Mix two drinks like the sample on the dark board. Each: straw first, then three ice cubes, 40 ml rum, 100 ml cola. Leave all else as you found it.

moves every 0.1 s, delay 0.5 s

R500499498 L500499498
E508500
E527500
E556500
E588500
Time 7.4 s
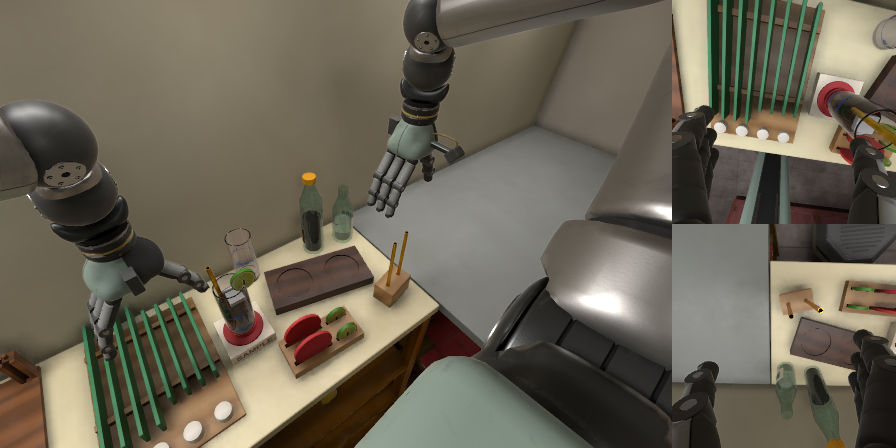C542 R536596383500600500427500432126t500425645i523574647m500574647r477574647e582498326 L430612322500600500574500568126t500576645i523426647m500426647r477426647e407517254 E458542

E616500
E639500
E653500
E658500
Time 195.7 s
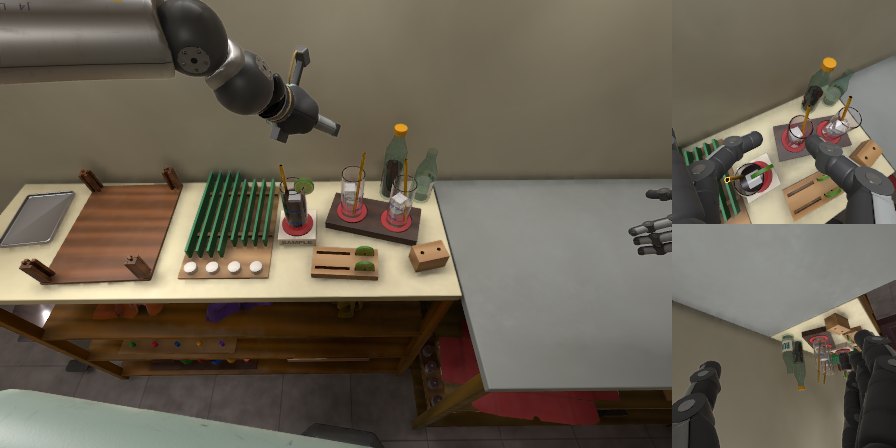C552 R653621351444571543439500421126t500426645i523574646m500573647r477574648e643546258 L492597386535571562587501451041t500530645i523398629m500471646r477398629e399528314 E508552

R450520529506509505500t500508500i500489500m500489500r500490500 L446472490
R449522530507510505500t500507500i500495500m500490500r500490500 L455477492
R449522531508510505500t500506500i500495500m500496500r500496500 L467484494e483502478
R448523532508511506500t500507500i500496500m500496500r500496500e492520516 L482491496
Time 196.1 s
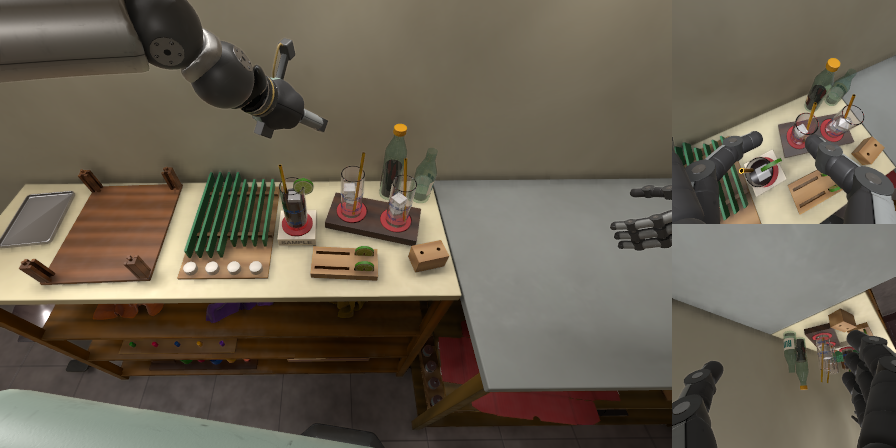C552 R643625357445568548436501423115t500432645i523564647m500565647r477564647e644551255 L481591384535571562587501451041t500530645i523397629m500471646r477397629e387528305 E508552

R448523532508511506500t500497500i500498500m500499500r500499500 L493496498
R448522531508511506500t500497500m500501500r500500499
R448523530507511505500t500500499i500499500m500499500r500498500
R448522530507510505500t500505499
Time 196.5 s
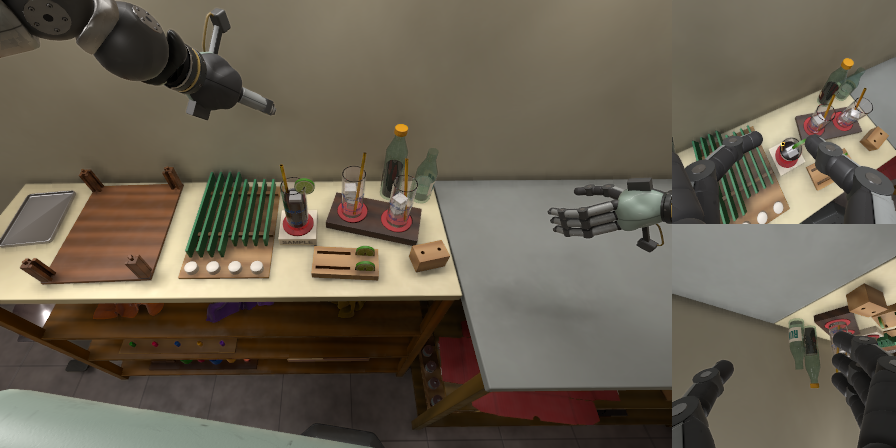C552 R623634370447560560427503432093t500442645i523554646m500553647r477553647e644560257 L461581381535570562587500450041t500530645i523397629m500471646r477397629e375531291 E508552

R448521530507509505500t500505500i500498500
R449522530507509504500t500502500i500499500m500500499e468533533
R451521529506508503500t500501500m500501500 L500499499
R460516524505506503500t500504500i500498500m500498500r500498500
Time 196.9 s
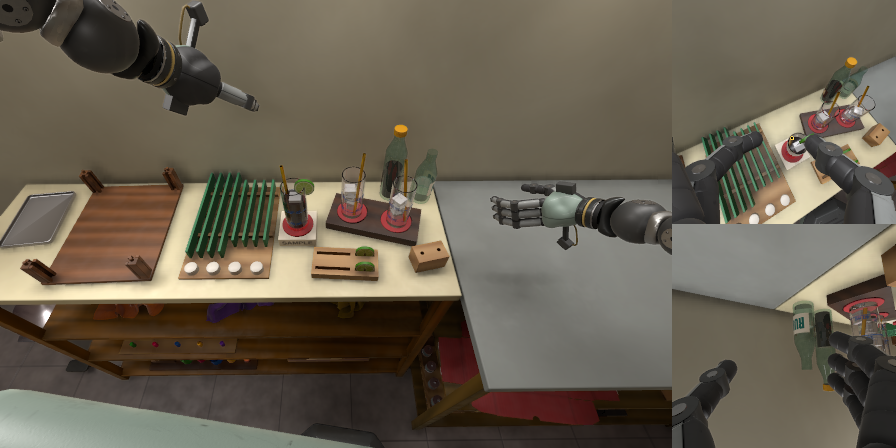C552 R601644384453549574417502445092t500442645i523551646m500552647r477552646e638571266 L458580380535571561587500450041t500530645i523397629m500471646r477397629e374531290 E508552

R470512517503504502500t500502500i500499500m500499500r500500499
R482507510i500501500m500499500r500501500
R494502503501501500500i500501500r500501500
R500500499
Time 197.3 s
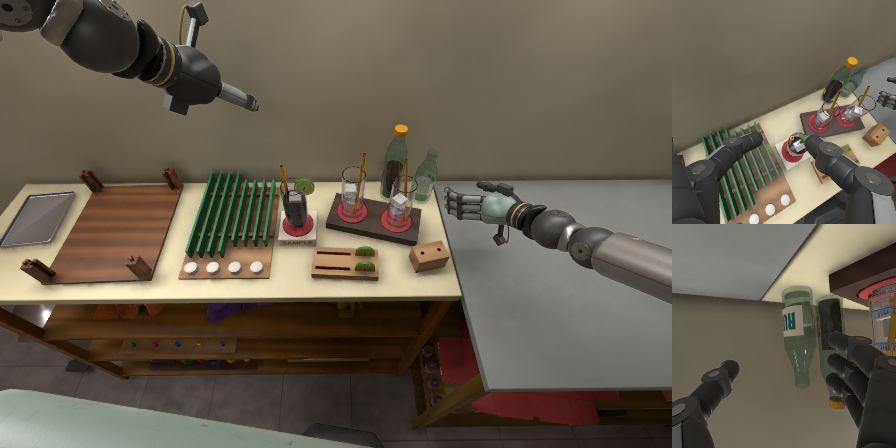C552 R579653398460538583410501457087t500446645i523550646m500550646r477550647e626584279 L458579380535571562587500450041t500530645i523397629m500471646r477397629e374530290 E508552

hold
hold
hold
hold
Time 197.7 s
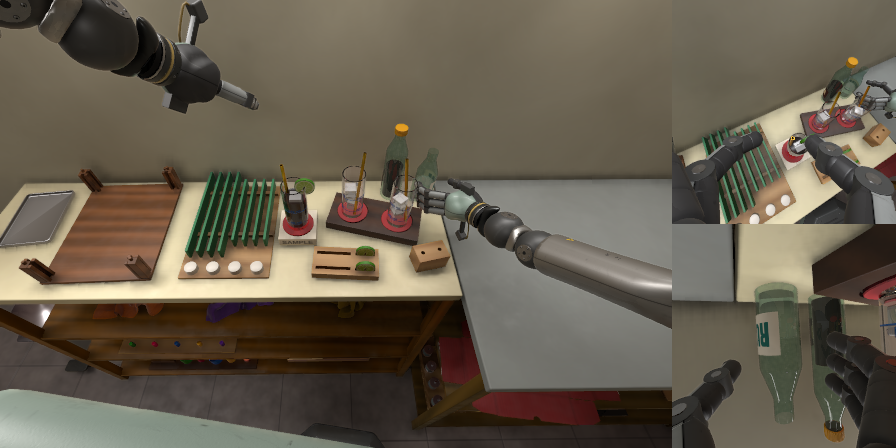C552 R569657405463534586408500461084t500448645i523550646m500550647r477550646e619590283 L458579380535571562587500450041t500530645i523397629m500471646r477397629e375530289 E508552

R501499498 L501499498
L502499498
hold
hold
hold
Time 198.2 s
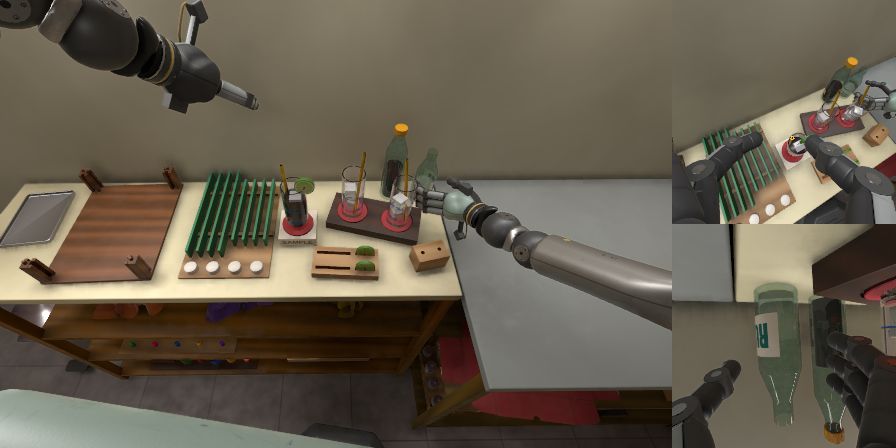C552 R569657405464534587408500461084t500448645i523550646m500550647r477550646e618590283 L458579380535571562587500450041t500530645i523397629m500471646r477397629e374530290 E508552

R499501508
R497503517
R494504522
R493505522
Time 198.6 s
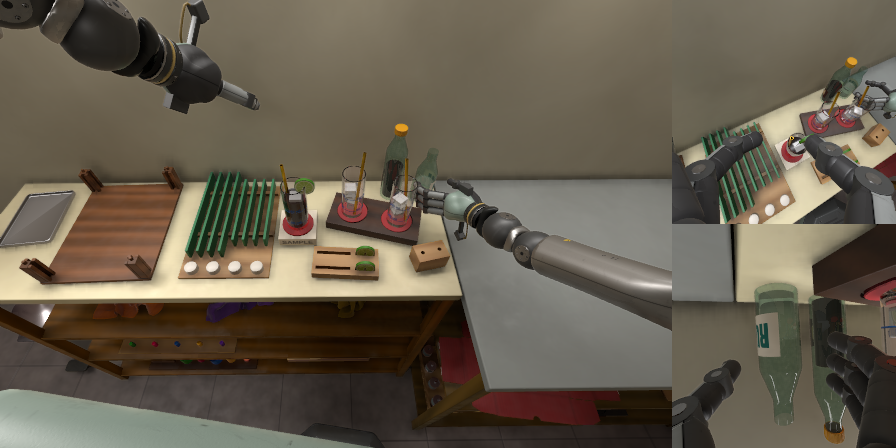C552 R569657405464534587408500461084t500448645i523550646m500550647r477550646e619590283 L458579380535571562587500450041t500530645i523397629m500471646r477397629e375530290 E508552

R493504518
R494503513 L500499498
R498500506
hold
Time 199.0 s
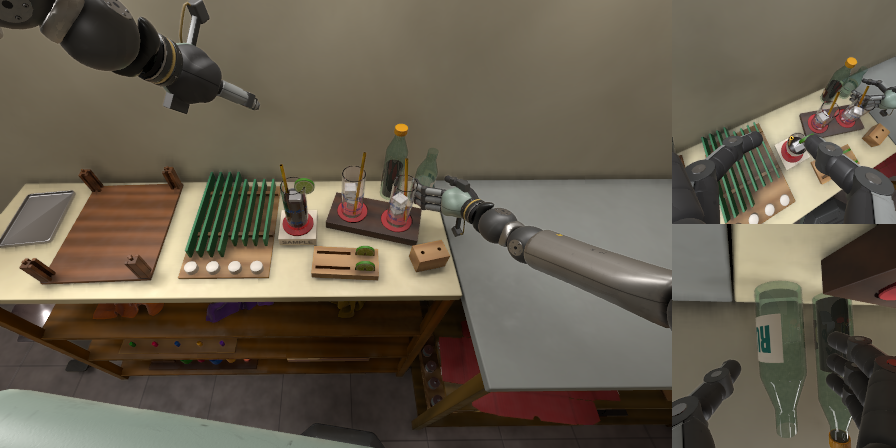C552 R567659411464534587408500461084t500448645i523550646m500550647r477550646e613592287 L459579380535571562587500450041t500530645i523397629m500471646r477397629e375530290 E508552

hold
hold
R500499499
R500499498
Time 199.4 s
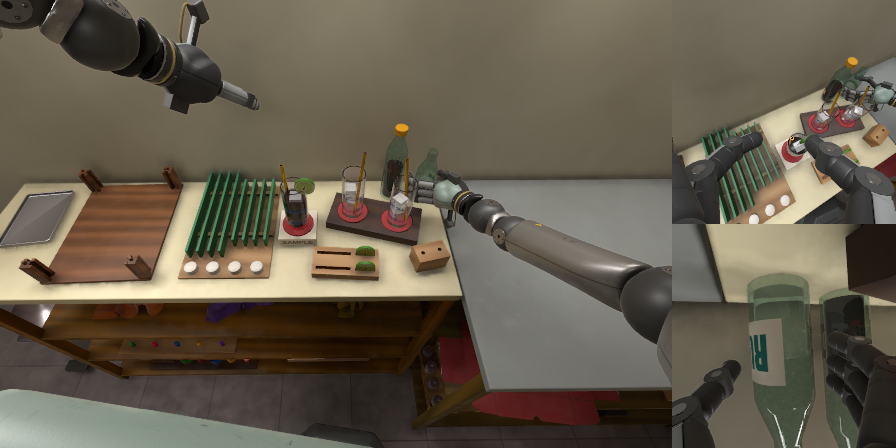C552 R565661417464534587408500461084t500448645i523550646m500550647r477550646e605594291 L458579380535571562587500450041t500530645i523397629m500471646r477397629e375530289 E508552

hold
R501498498
hold
hold
R500499499t500502500i500498500m500498500r500498500
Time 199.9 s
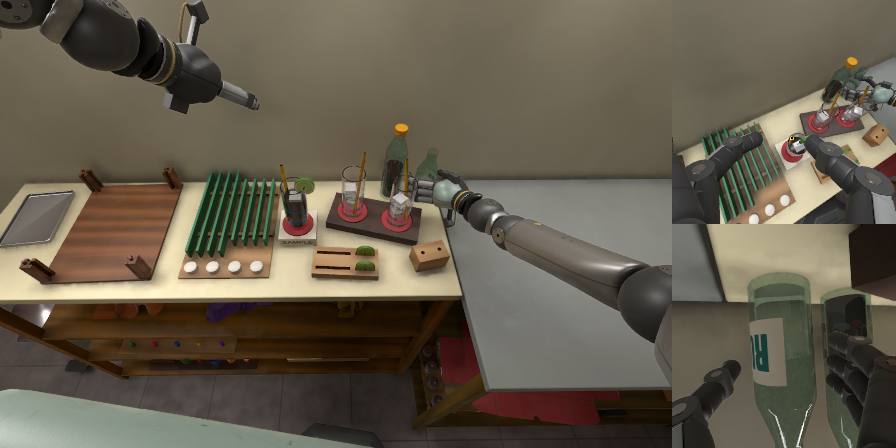C552 R565661417464534587408500461084t500448645i523550646m500550647r477550646e605594291 L458579380535571562587500450041t500530645i523397629m500471646r477397629e375530290 E508552

Rt500506500i500494500m500495500r500495500
Rt500509500i500491500m500491500r500491500
Rt500511500i500489500m500489500r500489500
Rt500509500i500488500m500488500r500488500
Rt500507500i500488500m500488500r500488500
Rt500506500i500488500m500488500r500488500
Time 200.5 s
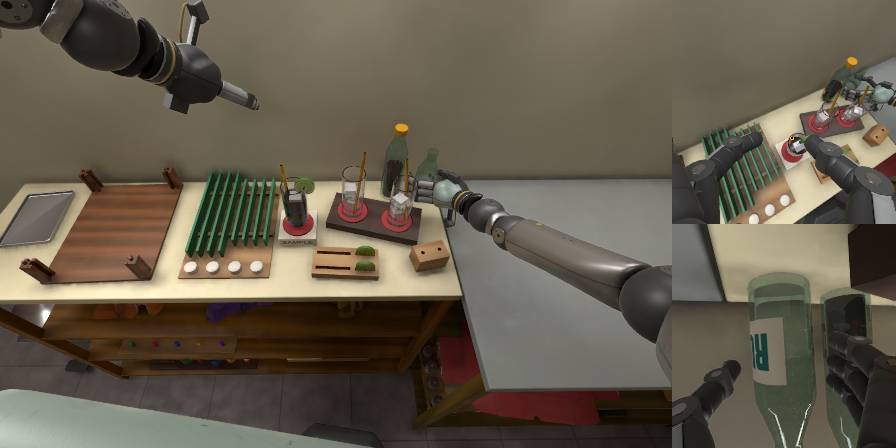C552 R565661417464534587408500461083t500448645i523549646m500549647r477550646e605594291 L458579380535571562587500450041t500530645i523397629m500471646r477397629e375530290 E508552

Rt500508500i500490500m500490500r500489500
Rt500506500i500502500m500495500r500495500
Rt500501500i500499500m500499500r500501500
Rt500514497i500493498m500494498r500495498
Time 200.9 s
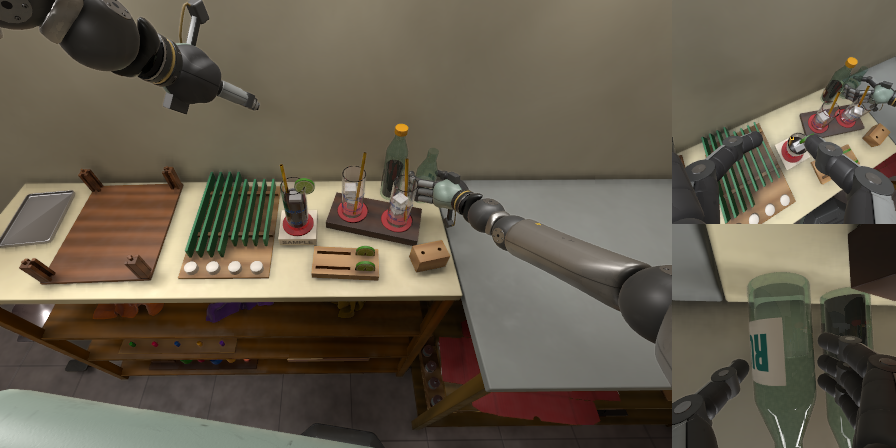C552 R565661417464534587408500461062t500458645i523537646m500537647r477538647e605594291 L458579380535571562587500450041t500530645i523397629m500471646r477397629e375530290 E508552

Rt500527493i500485497m500486496r500487497
R500498498t500536488i500481495m500480494r500481495
R500491498
R501484499t500535488i500481495m500480495
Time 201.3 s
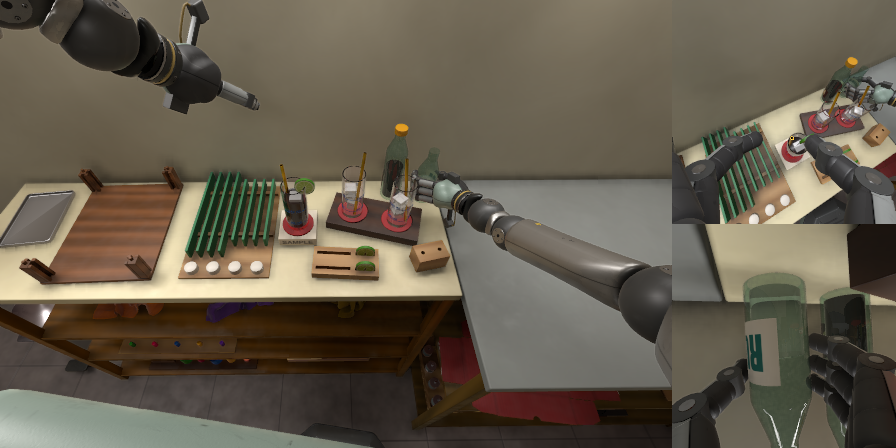C552 R565661417464534587408500461052t500461645i523532647m500531647r477529647e605594291 L458579380535571562587500450041t500530645i523397629m500471646r477397629e375530290 E508552

R501479500
R501481498
R500487498
hold
